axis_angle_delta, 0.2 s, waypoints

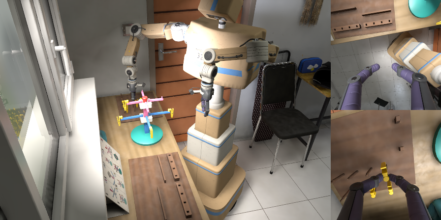R 222 -524 105, 0 0 -100, 80 60 0, 6, tips 0 -12 144, 0 11 146. L 356 119 350, 0 0 -100, -72 -70 0, 27, tips 0 22 146, 0 -22 147. Base. Camera 1419 688 1177, -65 -51 -57, -61 79 -1

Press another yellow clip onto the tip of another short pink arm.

right position: 0.4 0.2 2.7; rotation: 0.01 0.02 1.00 3.5; gripper: 0.0; thumb: 0.0 2.8 -1.7; index: 0.0 -4.4 -3.2
left position: 0.0 0.0 0.0; gripper: 2.8; thumb: 0.0 0.0 0.0; index: 0.0 0.0 0.0
base: 0.0 0.0 0.0
